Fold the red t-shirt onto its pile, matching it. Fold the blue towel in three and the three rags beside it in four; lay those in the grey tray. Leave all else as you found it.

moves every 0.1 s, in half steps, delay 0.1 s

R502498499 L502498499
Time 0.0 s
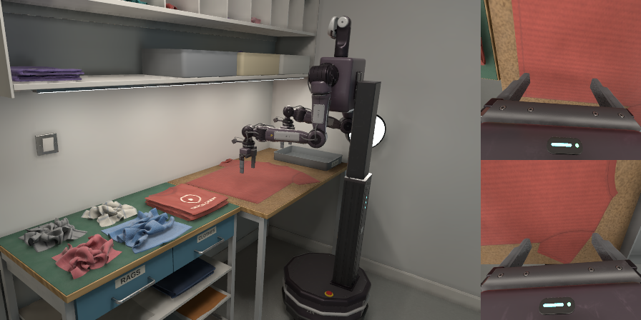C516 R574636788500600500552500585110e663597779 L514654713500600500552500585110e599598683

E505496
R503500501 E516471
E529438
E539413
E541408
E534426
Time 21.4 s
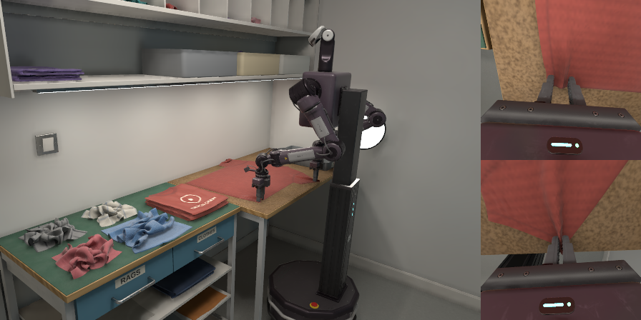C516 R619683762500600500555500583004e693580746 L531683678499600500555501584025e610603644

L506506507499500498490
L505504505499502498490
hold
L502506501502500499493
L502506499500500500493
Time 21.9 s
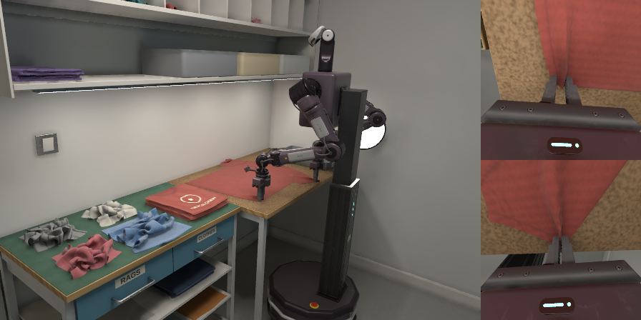C516 R619683762500600500555500583003e693580745 L531683679500600500555500583015e610603644

L502506499499500498492
hold
hold
hold
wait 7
Le497498490
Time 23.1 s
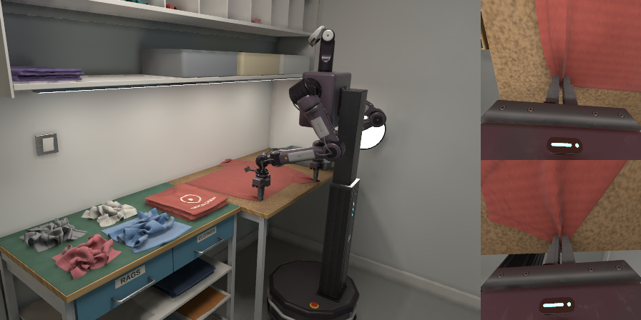C516 R619683762499600500555500583003e693580745 L531683679500600500555500583006e610603644

Le494498479
L502506499e492500477
Le492500479
Le488500480
Le486502481
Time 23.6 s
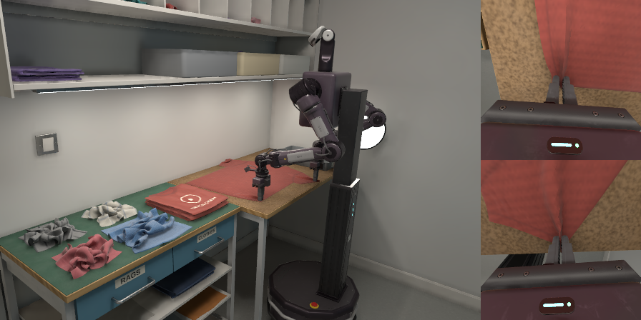C516 R619683762499600500555500583003e693580745 L531683679500600500555500583006e608603639

Le484504482
Le480504481
Le478504479
Le473504478
Le469506478
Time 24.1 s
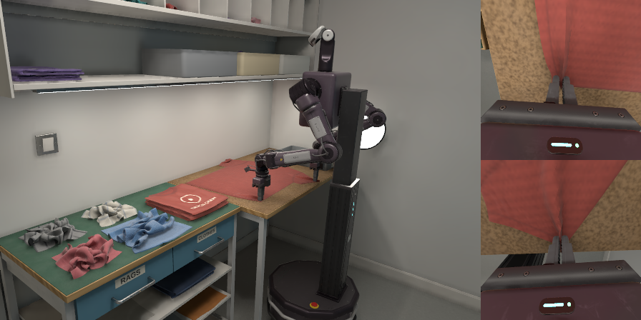C516 R619683762499600500555500583003e693580745 L531683679500600500555500583006e603604633

Le466506476
Le461504474
Le454502469
Le448500465
Le442496462
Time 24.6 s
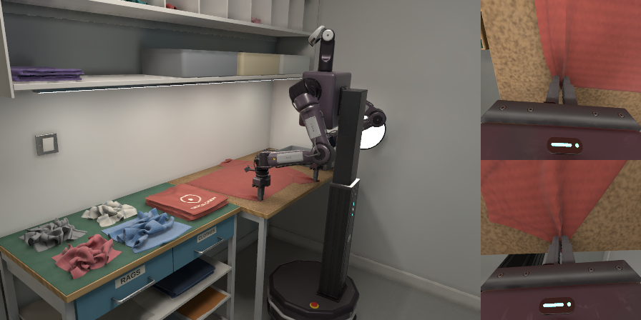C516 R619683762499600500555500583003e693580746 L531683679500600500555500583006e593604625

Le435492460
Le428488458
L502506501e422482460
Le418476461
Le415472466
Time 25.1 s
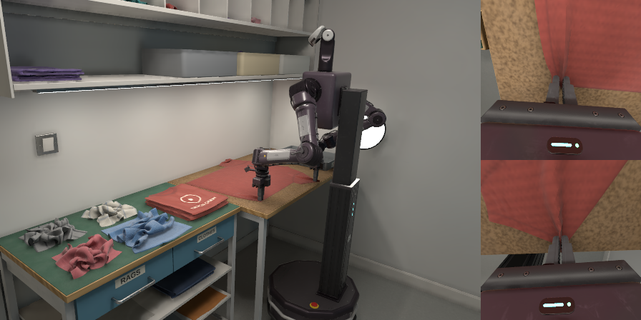C516 R619683762500600500555500583003e693580746 L531683679499600500555500583006e575601615

L502506499e422472472
Re505502538 Le454482484
Re506498571
Re502498580
Re496496580
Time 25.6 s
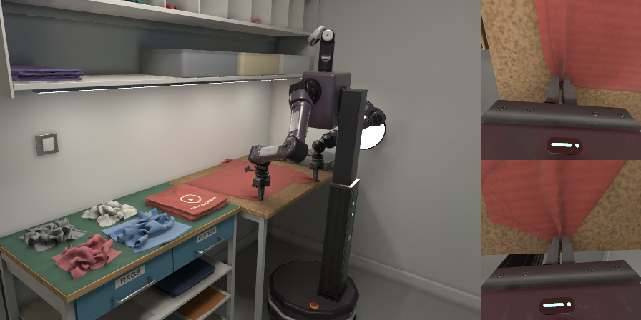C516 R619683762500600500555500583003e694579753 L531683679500600500555500583006e560596609

Re490496582
Re486494583
Re481494580
Re476494575
Re473494572
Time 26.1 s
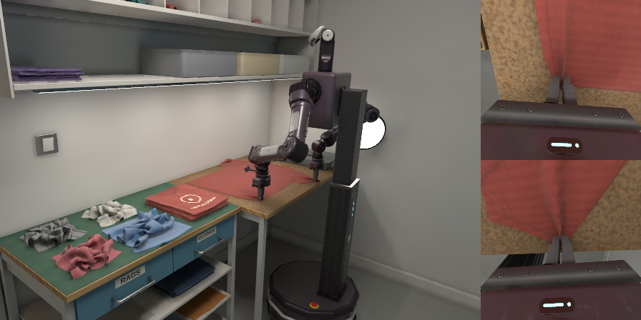C516 R619683762500600500555500583003e692577775 L531683679500600500555500583006e560596609

Re468494569
Re467492566
Re465492560
Re463494554
Re464494548
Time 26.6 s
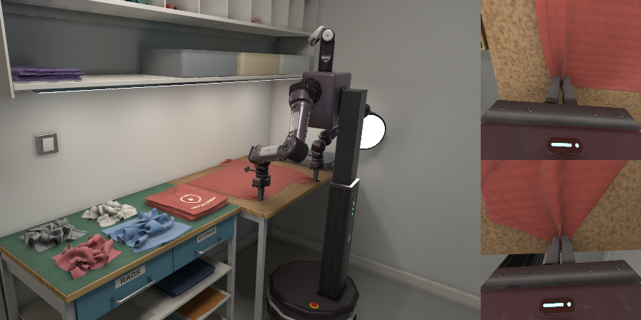C516 R619683762500600500555500583003e684575793 L531683679500600500555500583006e560596609

Re464494543
Re465494539
Re466496535
Re469496530
Re470496525
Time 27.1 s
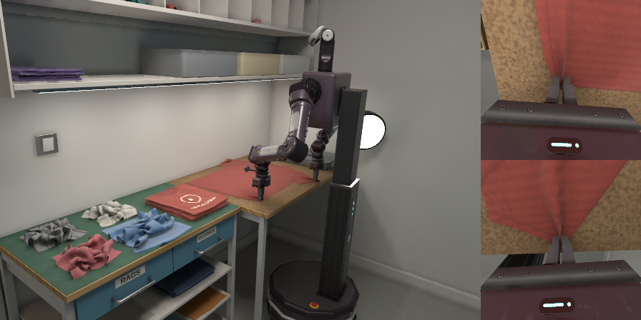C516 R619683762500600500555500583003e675573805 L531683679500600500555500583006e560596609

Re469498523
Re471498521
Re472498518
Re472498518
Re472498518
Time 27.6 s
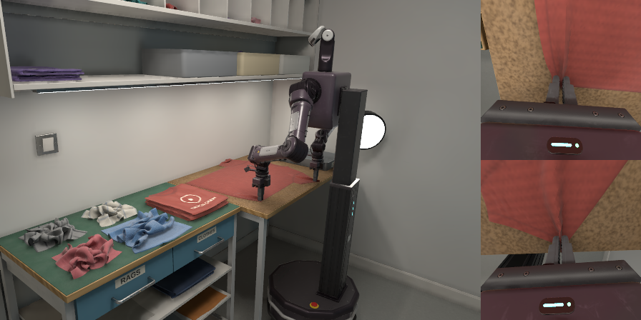C516 R619683762500600500555500583003e667571812 L531683679500600500555500583006e560596609

Re471498516
Re471498514
Re471498514
Re471498514
Re471498514
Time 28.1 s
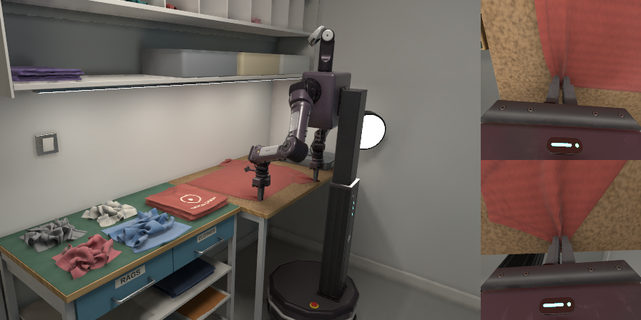C516 R619683762500600500555500583003e660570817 L531683679500600500555500583006e560596609

R501490502 L502498499e491496496
R499466502502500501500 L500486500e485494498
R494448502503500503500 L498476501
R491442505503500503500 L496472501
R488444508503500503500 L495474504
